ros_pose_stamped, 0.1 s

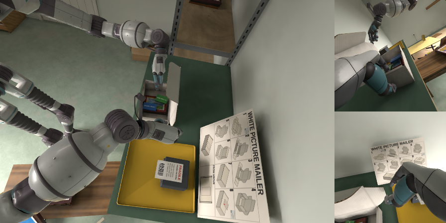R 826 -131 1045, 20 60 -77, 93 -36 -4, 19, tips 21 31 153, 22 86 155, 9 54 93. L 725 182 903, 11 -34 -94, -20 92 -35, 20, tips 21 -30 153, 22 -86 154, 8 -54 92. Base. Camera 776 -448 1692, 3 51 -86, 98 14 12
right_pose: {position: {x: 0.8260, y: -0.1310, z: 1.0448}, orientation: {x: -0.780, y: -0.527, z: -0.268, w: 0.206}}
right_gripper: {position: 0.0189}
right_thumb: {thumb_x: 0.0211, thumb_y: 0.0308, thumb_z: 0.1535}
right_index: {index_x: 0.0224, index_y: 0.0857, index_z: 0.1546}
right_middle: {middle_x: 0.0088, middle_y: 0.0545, middle_z: 0.0927}
left_pose: {position: {x: 0.7249, y: 0.1818, z: 0.9026}, orientation: {x: -0.107, y: 0.978, z: -0.175, w: 0.035}}
left_gripper: {position: 0.0197}
left_thumb: {thumb_x: 0.0215, thumb_y: -0.0300, thumb_z: 0.1530}
left_index: {index_x: 0.0225, index_y: -0.0865, index_z: 0.1544}
left_middle: {middle_x: 0.0082, middle_y: -0.0537, middle_z: 0.0921}
base: {forward: 0.0000, left: 0.0000, turn_left: 0.000}

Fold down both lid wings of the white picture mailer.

right_pose: {position: {x: 0.8439, y: -0.1318, z: 1.0347}, orientation: {x: -0.788, y: -0.490, z: -0.256, w: 0.271}}
right_gripper: {position: 0.0186}
right_thumb: {thumb_x: 0.0212, thumb_y: 0.0302, thumb_z: 0.1526}
right_index: {index_x: 0.0221, index_y: 0.0848, index_z: 0.1545}
right_middle: {middle_x: 0.0087, middle_y: 0.0546, middle_z: 0.0929}
left_pose: {position: {x: 0.7247, y: 0.1814, z: 0.8823}, orientation: {x: -0.109, y: 0.979, z: -0.174, w: 0.021}}
left_gripper: {position: 0.0192}
left_thumb: {thumb_x: 0.0216, thumb_y: -0.0298, thumb_z: 0.1530}
left_index: {index_x: 0.0223, index_y: -0.0865, index_z: 0.1544}
left_middle: {middle_x: 0.0079, middle_y: -0.0534, middle_z: 0.0996}
base: {forward: -0.0001, left: 0.0001, turn_left: 0.000}
